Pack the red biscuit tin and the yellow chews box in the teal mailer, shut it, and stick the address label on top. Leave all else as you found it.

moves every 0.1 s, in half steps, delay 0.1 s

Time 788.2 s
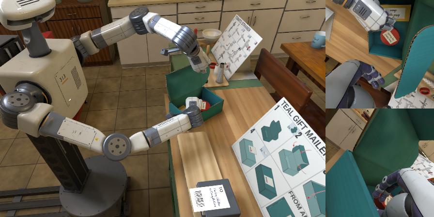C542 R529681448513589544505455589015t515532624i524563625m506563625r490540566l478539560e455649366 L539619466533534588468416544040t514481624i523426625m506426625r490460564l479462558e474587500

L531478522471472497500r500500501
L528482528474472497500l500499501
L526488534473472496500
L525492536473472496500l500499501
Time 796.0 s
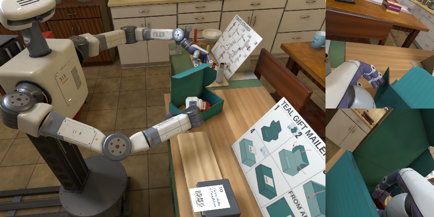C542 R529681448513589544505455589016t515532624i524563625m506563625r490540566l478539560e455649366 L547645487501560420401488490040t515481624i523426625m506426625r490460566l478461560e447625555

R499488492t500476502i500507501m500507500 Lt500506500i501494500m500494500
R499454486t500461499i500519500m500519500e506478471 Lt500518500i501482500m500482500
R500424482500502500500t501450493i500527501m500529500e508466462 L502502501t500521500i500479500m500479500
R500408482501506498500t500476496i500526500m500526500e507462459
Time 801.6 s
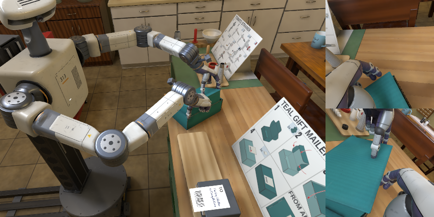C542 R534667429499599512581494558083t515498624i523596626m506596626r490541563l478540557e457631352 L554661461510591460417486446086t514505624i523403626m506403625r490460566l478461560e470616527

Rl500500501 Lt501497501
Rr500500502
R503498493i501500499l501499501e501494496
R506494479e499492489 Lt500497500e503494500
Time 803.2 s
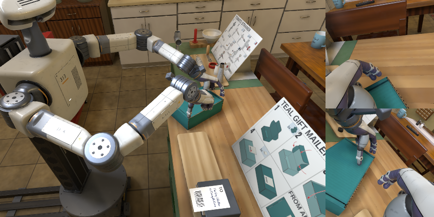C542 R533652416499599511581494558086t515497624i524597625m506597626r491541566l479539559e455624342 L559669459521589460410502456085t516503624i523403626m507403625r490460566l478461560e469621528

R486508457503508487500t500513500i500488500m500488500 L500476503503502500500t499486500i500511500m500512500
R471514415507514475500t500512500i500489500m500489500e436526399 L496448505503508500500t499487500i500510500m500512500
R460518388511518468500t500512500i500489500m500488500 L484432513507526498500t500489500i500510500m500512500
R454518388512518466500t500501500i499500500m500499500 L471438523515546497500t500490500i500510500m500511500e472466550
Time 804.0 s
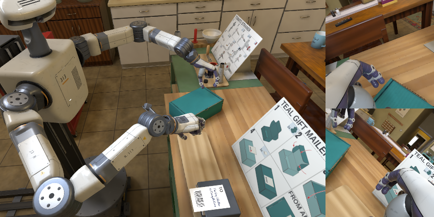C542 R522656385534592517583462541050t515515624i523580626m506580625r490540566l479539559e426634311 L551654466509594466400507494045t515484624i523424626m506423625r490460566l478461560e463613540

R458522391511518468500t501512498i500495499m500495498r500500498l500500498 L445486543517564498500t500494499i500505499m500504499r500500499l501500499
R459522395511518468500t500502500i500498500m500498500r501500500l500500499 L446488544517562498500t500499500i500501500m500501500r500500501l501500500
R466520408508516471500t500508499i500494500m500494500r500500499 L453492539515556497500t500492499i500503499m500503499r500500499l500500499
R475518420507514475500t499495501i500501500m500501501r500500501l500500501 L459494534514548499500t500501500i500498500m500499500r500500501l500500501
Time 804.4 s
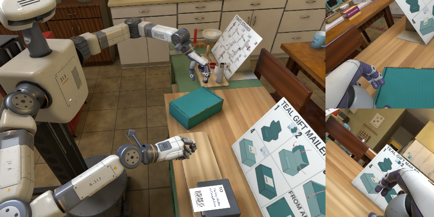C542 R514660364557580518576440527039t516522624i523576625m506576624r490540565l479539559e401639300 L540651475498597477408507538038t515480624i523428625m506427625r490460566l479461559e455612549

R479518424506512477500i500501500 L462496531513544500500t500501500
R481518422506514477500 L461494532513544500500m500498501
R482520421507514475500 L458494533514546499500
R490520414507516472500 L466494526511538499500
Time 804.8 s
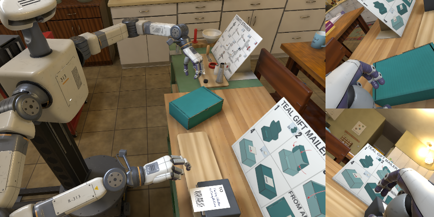C542 R509663348572568516566427517043t515518625i523576625m506576625r490540566l478539560e384648301 L531650483493599488425503566039t515480624i523426625m506426625r490460567l479461560e451613553

R501524400508518471500 L483496515
R508524408509516474500 L496500505502506501500
R506516445504510485500
R503506484
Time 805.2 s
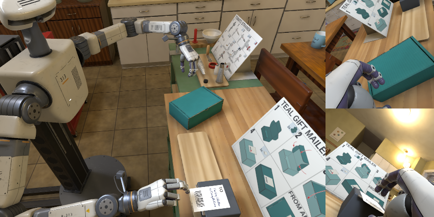C542 R509666329585552511552415507044t515517625i523576625m506576625r490540566l478539560e375667313 L526649486493600494437500578040t515480624i523426625m506425625r490460567l479461560e449613554

hold
hold
hold
hold
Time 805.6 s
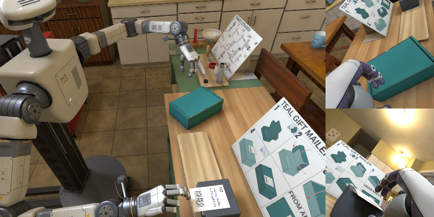C542 R509667327586550509550414506044t515517625i523576625m506576625r490540566l478539560e375670315 L526649486492599494437500578040t515480624i523426625m506425625r490460567l479461560e449613554

L501500498
L500498497
hold
hold
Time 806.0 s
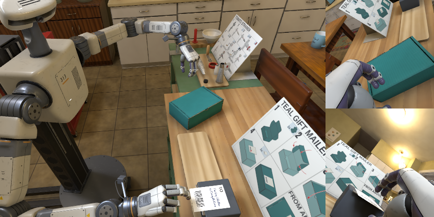C542 R509667327586550509550414506044t515517625i523576625m506576625r490540566l478539560e375670315 L526649486492599494437500578040t515480624i523426625m506425625r490460567l479461560e450613554

hold
R517504501t500506500i500495500m500495500
R533508504
R537510505t500506500i500495500m500495500
R533508504t500505500i500495500m500495500
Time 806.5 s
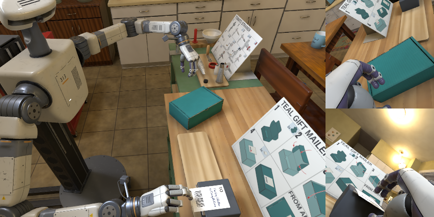C542 R512667328586550509550414506036t515521625i523572625m506573625r490540566l478539560e378670315 L526649486492600494437500578040t515480624i523426625m506425625r490460567l479461560e450613554

R529504503t501504499i500498500m500498500r500500499
R526502503t501513497i500494499m500494498r500500498l501500498
R517502501t500505499i500497499m500497499r500500499l501500500
R507502501t501510498i499494499m500495499r500500498l500500498
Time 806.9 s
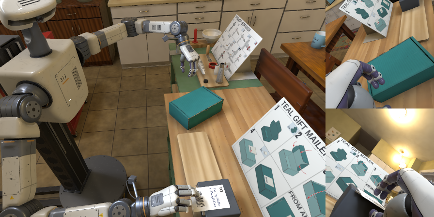C542 R518668328586550509550414506023t515529624i523567625m506568625r490540565l478539559e384671316 L526649486492600494437500578040t515480624i523426625m506425625r490460567l479461560e450613554

Rt500494501i500502500m500502501r500500501l500500501
Ri500503501 L500500500
Rt499492502
hold
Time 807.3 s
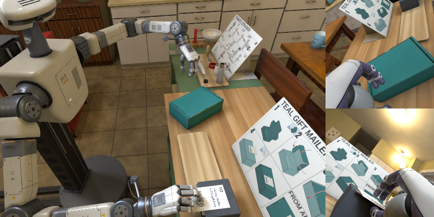C542 R519669328586550509550414506022t516530623i523566625m506567625r490540565l479539559e385671316 L526649486492600494437500578040t515480624i523426625m506425625r490460567l479461560e450613554

hold
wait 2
Rt500507500i500495500m500496500
hold
Rt500506500i500495500m500495500
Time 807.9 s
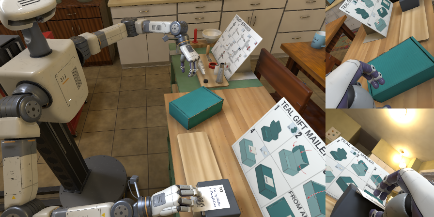C542 R519669328586550509550414506020t515530625i523565626m506565625r490540566l479539560e385671316 L527649486492599494437500578040t515480624i523426625m506425625r490460567l479461560e450613554

Rt500506500i500495500m500495500
Rt500505500i500495500m500495500
Rt500506500i500494500m500495500
Rt500506500i500494500m500495500
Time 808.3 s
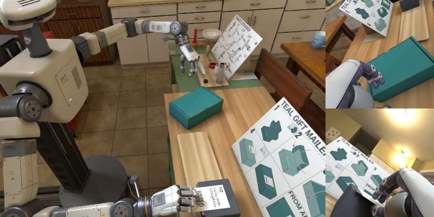C542 R519669328586550509550414506007t515537625i523558626m506559625r490540566l479539560e385671316 L527649486492599494437500578040t515480624i523426625m506425625r490460567l479461560e450613554

Rt500506500i500494500m500495500
Ri500499499m500495500
R501500498t500504498i500497498m500499499
Rt501508497i499494498m500498498r500500499l500500499
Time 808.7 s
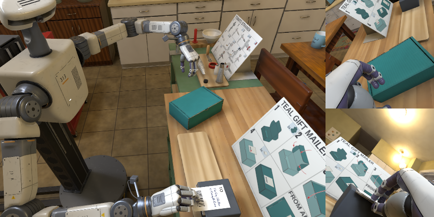C542 R519668328586550509550413506001t515540626i524556626m506556626r490540566l479539560e385671316 L526649486492600494437500578040t515480624i523426625m506425625r490460567l479461560e450613554

Rt501512495i499492498m500495497r500500497l501500497
R498496499
R496488499i498492497r500500497l501501497
R492474501r500500497
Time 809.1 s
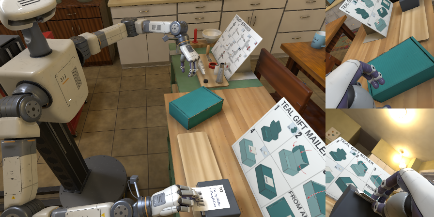C542 R519668328586550509550413506000t516542624i525555626m507555625r490540563l479539557e385671316 L527649486492599494437500578040t515480624i523426625m506425625r490460567l479461560e450613554

R486462499r500500497l500500498
R481450498m499495498r500500497l500500498
R481444498i498494498m499495497l500500498
R478436498r500501497l500501498
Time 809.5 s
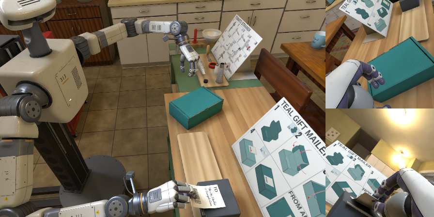C542 R516660328586550509550414506000t515543624i524553625m507555625r490540560l479540554e383666312 L526649486492600494437500578040t515480624i523426625m506425625r490460567l479461560e450613554

R476430498
R480430518500498500500
R490440554500494500500r499501499l500501499e510456475
R502456587500490500500e529474487
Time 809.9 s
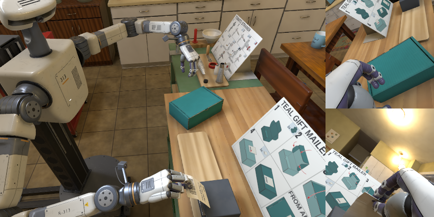C542 R512646330586550510550414506000t515543624i523553626m506555624r490541557l479541552e380657305 L526649486492600494437500578040t515480624i523426625m506425625r490460567l479461560e450613554

R512470605501486498500e545490498
R517482612501486498500r500501499e555504509
R517488612500486500500e561512516
R519492613500486500500e566518523
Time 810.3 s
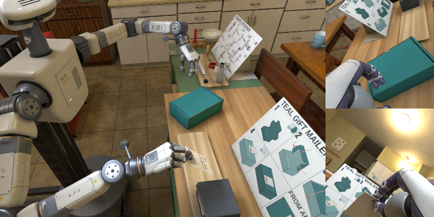C542 R515640352585550517549413510000t515543624i523553626m506555624r490542556l478542551e388654304 L527649486492600494437500578040t515480624i523426625m506425625r490460567l479461560e450613554

R519496613500486500500
R520498614500486500500
R520498614500486500500
R522500613500486500500
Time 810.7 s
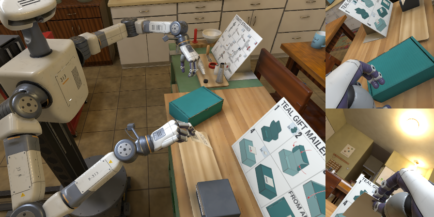C542 R519639375583550526548413515000t515543624i523553626m506555624r490542556l478542551e402658310 L527649486492600494437500578040t515480624i523426625m506425625r490460567l479461560e450613554

R522504613500486500500
R520506612500488500500
R520506612500488500500
R520506612500486500500e563512562
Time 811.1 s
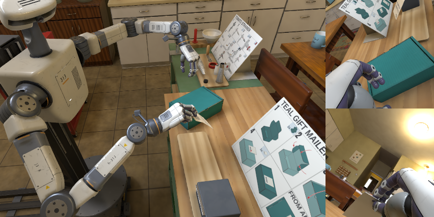C542 R524640399580550533546413519000t515543624i523553626m506555624r490542556l478542551e416663321 L527649486492600494437500578040t515480624i523426625m506425625r490460567l479461560e450613554

R522508613500486500500e561508565
R521508610500486500500e556510571
R522510613500486500500e552512576
R520512612500488500500e548508578
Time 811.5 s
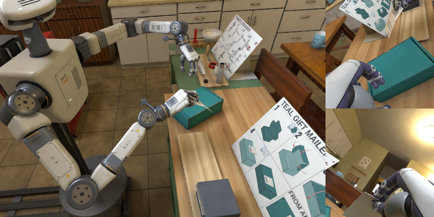C542 R528642422576550541544414524000t515543624i523553626m506555624r490542556l478542551e429666335 L527649486492600494437500578040t515480624i523426625m506425625r490460567l479461560e450613554

R519514613500488500500e544506582
R520516612500486500500e538504583
R519518613501486498500e536502586
R515514589501490498500e524500569
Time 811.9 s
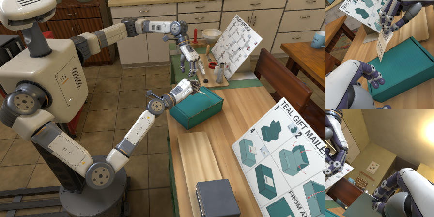C542 R533645445572550547542414528000t515543624i523553626m506555624r490542556l478542551e438667351 L526649486492600494437500578040t515480624i523426625m506425625r490460567l479461560e450613554

R506506543e511500534
Re502500510
hold
R500500497
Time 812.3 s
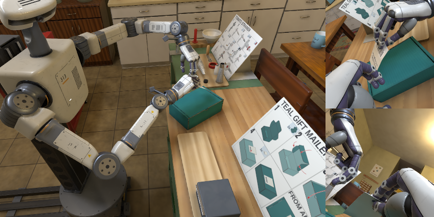C542 R534646454571550550540413529000t515543624i523553626m506555624r490542556l478542551e442667360 L526649486492600494437500578040t515480624i523426625m506425625r490460567l479461560e450613554

R500504500
R498522499
R495542496 L504502495
R489550491 L521510471
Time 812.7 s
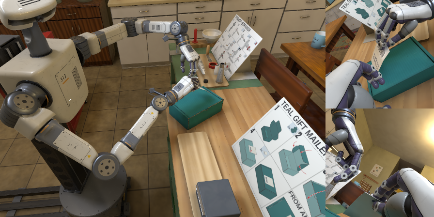C542 R534649454571550550541413529000t515543624i523553626m506555624r490542556l478542551e441668360 L527649486492599494437500578040t515480624i523426625m506425625r490460567l479461560e450613554

R484548487 L540520445e545500457
R483544486 L552526429e554500443
R481544485t502508497r500501499l500500499 L557526427e557500436
R480540486 L554528428
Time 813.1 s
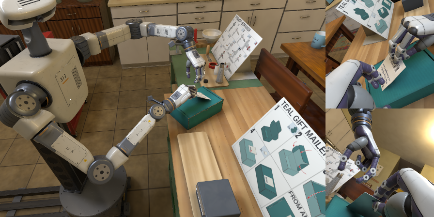C542 R530659452571550550541413529000t515543624i523553626m506555624r490542556l478542551e434675361 L535653475492599494437500578040t515480624i523426625m506425625r490460567l479461560e457613546

R484536487 L550528432
R488530493 L537542448
R492524494 L527552467
R496514499 L511554486
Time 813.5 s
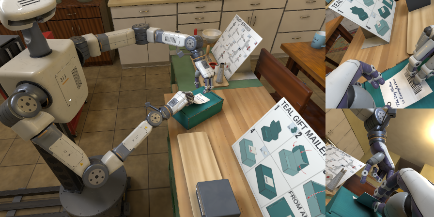C542 R527666449571550550541413529000t515543624i523553626m506554624r490543555l478542550e428680360 L544660462492599494437500578040t515480624i523426625m506425625r490460567l479461560e467615533

L503546497
L500536500
L500526500
hold
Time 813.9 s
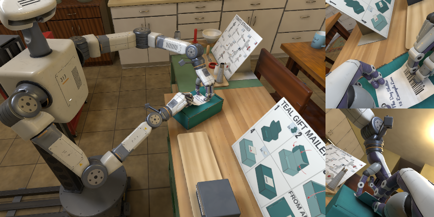C542 R527667449571550550540413529000t515542624i523553626m506554624r490543555l478542550e427681361 L545669461492599493437500578039t515480624i523426625m507426625r490460567l479461560e468620531

hold
L499510502
Lt500500501
hold
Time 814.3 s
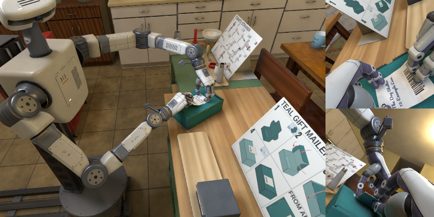C542 R527667449571550550540413529000t515542624i523553626m506554624r490543555l478542550e427681361 L545669461493600494437500578040t515481624i523426625m506426625r490460567l479461560e468620531

Rt501504499i500497499m500498500
R503496500t500501500i500499500m500499500 Lt500501500
R504492501t500498500i500502500m500502500
R506490502t500496500i500504500m500505500
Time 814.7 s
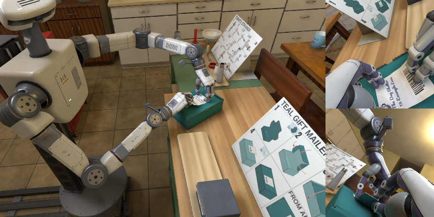C542 R527666449571550550540413529000t515541624i524554626m506554625r490543555l478542550e427681361 L545669461493600494437500578039t515480624i523426625m506426625r490460567l479461560e468620531

R505490504t500488500i501512500m500511500r500499502l500499501
R505490504t500473500i500520500m500520501r500498506l501498505
R507490503t500471499i499517500m500517501r500499504l501499504
R506490502t500477497i499511499r500497504l501498504 Lt500501501
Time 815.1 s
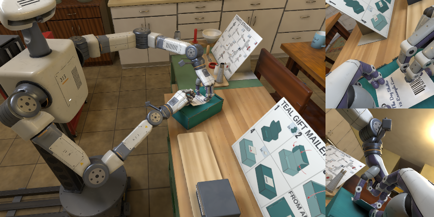C542 R528664450571550550540413529033t515522625i524570626m506571625r490541559l478540554e429680360 L545669461493600494437500578040t515480624i523426625m506426625r490460567l479461560e468620531

R504490501t499485497m500504500r500499505l500499504 Lt500502501
R504492501t499489498
R504494501t500494499r500501503l500501503 Lt498503500
R503496500t499499500r500500502
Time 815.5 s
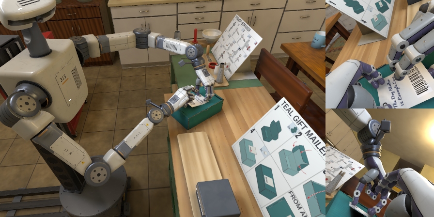C542 R529661451571549550540413529054t516508622i523577625m506577625r490540565l478539558e430678361 L544669461492600494437500578039t517480625i523426625m506426625r490460567l479461560e468620531

R503496500499500502500t499502500l501500501
Rt498505501 Lt497503500
R495498496t498505501 L500510503
R484500487t499505501
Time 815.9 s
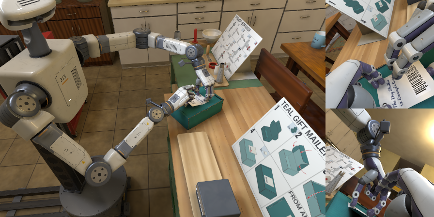C542 R529661451571550550541413529052t515510623i523577625m506577625r490540566l479539560e432677360 L544669461492600494437500578039t516480624i523426625m506426625r490460567l479461560e468620531

R475498480t499504500
R471496476t499503500
R474496479t498503500 Lt495503501
hold
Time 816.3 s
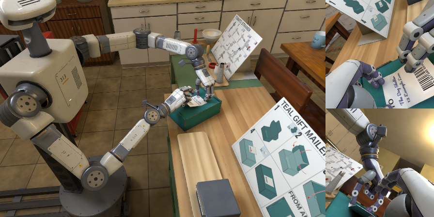C542 R524660447571550550541413529047t516515624i523577625m506577625r490540566l479539560e429678356 L544669461492600494437500578040t517481624i523426625m506426625r490460567l479461560e468620531

Lt495502500
R500502500t499501500
hold
Lt497500500
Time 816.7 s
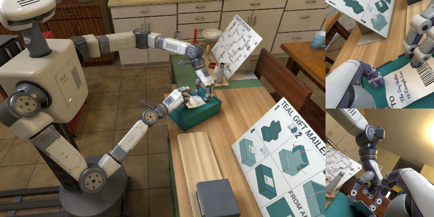C542 R523660446571550550541413529045t514518624i523577625m506577625r490540566l479539560e428679354 L544669461492600494437500578042t515483625i523426625m506426625r490460567l479461560e468620531

Rt500500501
L502506504t497499500
Rt501499501 L502494504500504500500
R503504500t501499500 L498484499500506500500t497499500
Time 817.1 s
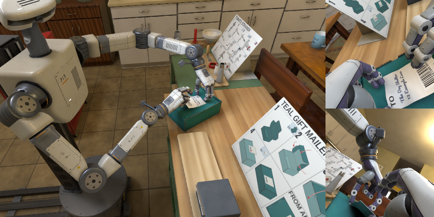C542 R523660446571550550541413529045t514518625i523577625m506577625r490540566l479539560e427679354 L544669461492600494437500578041t514482625i523426625m506426625r490460567l479461560e468620531

R502504501 L481482476t500499500
R500504500 L466492462t502499500e498488506
Rt501499500 L473512470t503499500
R500504500 L489524488
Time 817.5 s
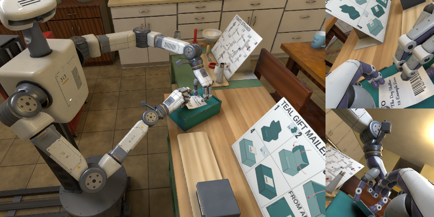C542 R523661446571550550541413529045t515517624i523577625m506577625r490540566l479539560e427679355 L540666457492600494439500579040t513481625i523426625m506426625r490460567l479461560e468619531

L498524499
R500502500
R497500497
R494500495
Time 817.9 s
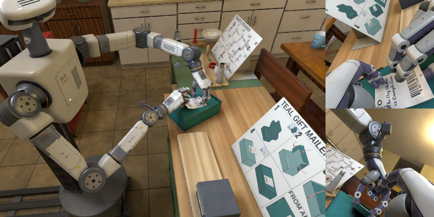C542 R523661446571550550541413529046t515516625i523577625m506577625r490540566l479539560e427679355 L540669456492600494439500579040t515481624i523426625m506425625r490460567l479461560e468619531

R489500491
R483500486
R480502484
R480502486t499500500
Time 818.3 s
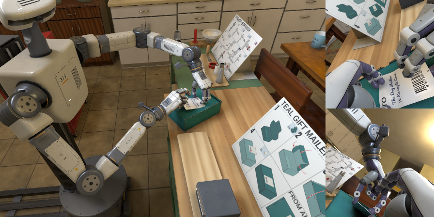C542 R520661444571550550541413529046t516516625i523577625m506577625r490540566l479539560e425680353 L540669456492600494439500579040t515481624i523426625m506425625r490460567l479461560e468619531

R488502493 Lt501499500
hold
hold
Rt500501499
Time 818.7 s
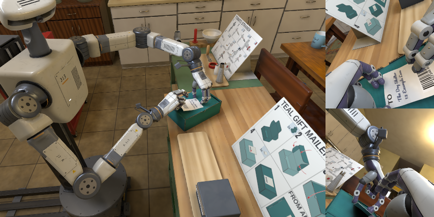C542 R517661443571550550541413529046t515516625i523577625m506577625r490540566l479539560e423680350 L540669456492600494439500579040t515481624i523426625m506425625r490460567l479461560e468619531

hold
hold
R503502500
hold
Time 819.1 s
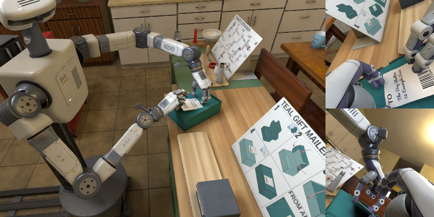C542 R517661443571550550541413529045t515517624i523577625m506577625r490540566l479539560e423680350 L540669456492600494439500579040t515481624i523426625m506425625r490460567l479461560e468619531

Rt500499501
hold
hold
hold
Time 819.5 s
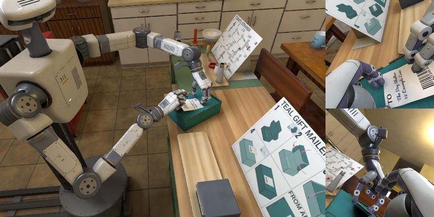C542 R518661443571550550541413529046t515516624i523577625m506577625r490540566l479539560e423680350 L540669456492600494439500579040t515481624i523426625m506425625r490460567l479461560e468619531

hold
L500498500t501498500
L500486500
R506500502 L499478494503500493500t501499500
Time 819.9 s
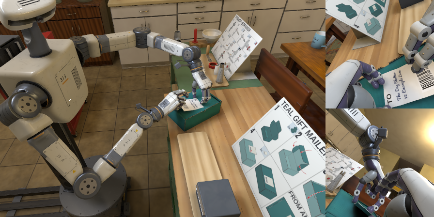C542 R518661443571550550541413529046t515516625i523577625m506577625r490540566l479539560e423680350 L539668456492600495439499579039t515480624i523426625m506425625r490460567l479461560e468619531

R511496506 L497478487509500486500t500501500
R516496508 L497486485513500484500
R519500508 L500494484511500486500
R521504509t501501500 L500500487510500488500
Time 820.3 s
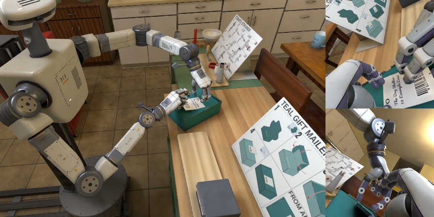C542 R520661444571550550541413529046t515516625i523577625m506577625r490540566l479539560e425680352 L539665454500600501439500579040t515480624i523426625m506425625r490460567l479461560e468616531

R519504508 L500502490508500491500
R515500507 L499500494
R510500503
R506500502
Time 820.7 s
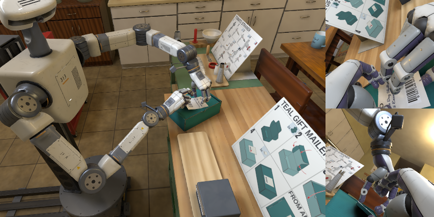C542 R524661445571550550541413529045t515517625i523577625m506577625r490540566l479539560e427679354 L540665452506600505439500579040t515480624i523426625m506425625r490460567l479461560e468615530

hold
hold
hold
Rt500500499
Rt499500499
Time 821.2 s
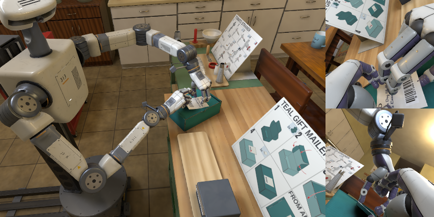C542 R524661446571550550541413529045t516517625i523577625m506577625r490540566l479539560e427679355 L540665452506600505439500579040t515480624i523426625m506425625r490460567l479461560e468615530

R499500502
R497500500
hold
Rt500499501
